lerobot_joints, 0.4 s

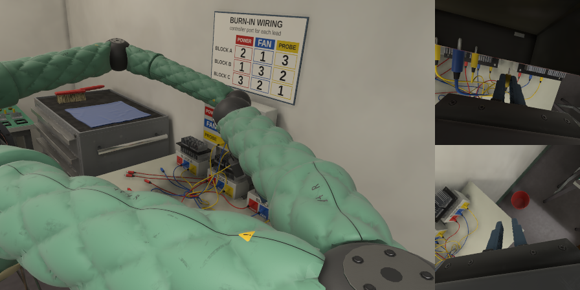R joints 119 75 -115 136 -108 89 -85, 596 -401 1089, 35 -24 -91, -57 -82 0, 20. L joints 100 15 -105 89 -95 73 -105, 848 -108 1009, 25 0 -97, 0 -100 0, 11. Torso joints 682. Base. Camera 69 -782 1476, 64 66 -39, 74 -67 6
{"right_j1.pos": 119.4, "right_j2.pos": 75.2, "right_j3.pos": -114.9, "right_j4.pos": 136.4, "right_j5.pos": -107.9, "right_j6.pos": 89.3, "right_j7.pos": -85.1, "right_grip.pos": 18, "left_j1.pos": 100.2, "left_j2.pos": 15.2, "left_j3.pos": -105.1, "left_j4.pos": 89.1, "left_j5.pos": -94.6, "left_j6.pos": 73.2, "left_j7.pos": -105.0, "left_grip.pos": 10, "t1.pos": 682.2, "forward.pos": 0.0, "left.pos": 0.0, "turn_left.pos": 0.0}

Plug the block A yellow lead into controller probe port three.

{"right_j1.pos": 119.4, "right_j2.pos": 75.3, "right_j3.pos": -114.9, "right_j4.pos": 136.4, "right_j5.pos": -107.9, "right_j6.pos": 89.3, "right_j7.pos": -85.2, "right_grip.pos": 18, "left_j1.pos": 99.8, "left_j2.pos": 14.6, "left_j3.pos": -105.0, "left_j4.pos": 86.8, "left_j5.pos": -94.4, "left_j6.pos": 73.2, "left_j7.pos": -106.7, "left_grip.pos": 0, "t1.pos": 682.3, "forward.pos": 0.0, "left.pos": 0.0, "turn_left.pos": 0.0}
